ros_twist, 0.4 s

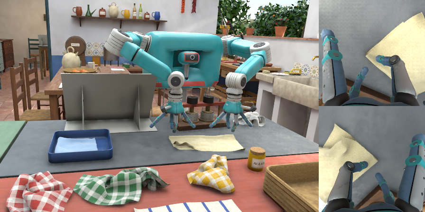R 453 -212 48, -1 0 -100, -99 17 1, 28, tips 0 -21 123, 96 0 108, 0 21 123, -92 0 112. L 505 46 49, 1 1 -100, 99 -17 1, 29, tips 0 21 123, 94 0 111, 0 -21 123, -94 0 110. Base. Camera 1489 -644 452, -91 32 -26, 32 95 4

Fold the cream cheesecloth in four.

right_twist: {linear: {x: -0.001, y: 0.000, z: -0.005}, angular: {x: 0.00, y: 0.00, z: 0.00}}
right_gripper: {position: 0.028}
right_thumb: {thumb_x: 0.000, thumb_y: 0.000, thumb_z: 0.000}
right_index: {index_x: 0.000, index_y: 0.000, index_z: 0.000}
right_middle: {middle_x: 0.000, middle_y: 0.000, middle_z: 0.000}
right_ring: {ring_x: 0.000, ring_y: 0.000, ring_z: 0.000}
left_twist: {linear: {x: 0.001, y: -0.001, z: -0.005}, angular: {x: 0.00, y: 0.01, z: 0.00}}
left_gripper: {position: 0.028}
left_thumb: {thumb_x: 0.000, thumb_y: 0.000, thumb_z: 0.000}
left_index: {index_x: 0.000, index_y: 0.000, index_z: 0.000}
left_middle: {middle_x: 0.000, middle_y: 0.000, middle_z: 0.000}
left_ring: {ring_x: 0.000, ring_y: 0.000, ring_z: 0.000}
cmd_vel: {linear: {x: 0.000, y: 0.000}, angular: {z: 0.000}}
